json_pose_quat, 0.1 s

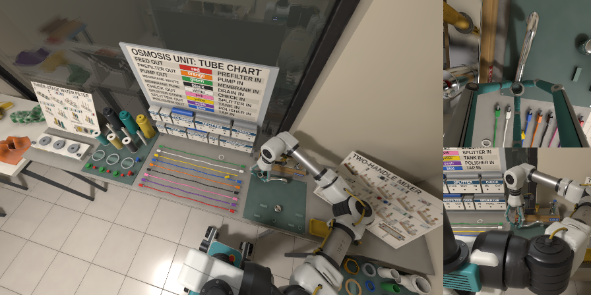R 523 -43 38, 0 0 -100, -97 26 0, 26, tips 0 -19 198, 16 10 199, -18 11 199. Base. Camera 99 18 975, 47 19 -86, 36 -93 0
{"arm": {"position": [0.523, -0.043, 0.038], "rotation": [0.000, 0.608, -0.794, 0.000], "gripper": 0.026, "thumb": [0.000, -0.019, 0.198], "index": [0.016, 0.010, 0.199], "middle": [-0.018, 0.011, 0.199]}, "base": [0.000, 0.000, 0.000]}

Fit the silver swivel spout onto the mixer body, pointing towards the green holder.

{"arm": {"position": [0.523, -0.042, 0.056], "rotation": [0.000, 0.608, -0.794, 0.001], "gripper": 0.032, "thumb": [0.000, 0.011, 0.186], "index": [-0.026, -0.014, 0.176], "middle": [0.024, -0.014, 0.177]}}
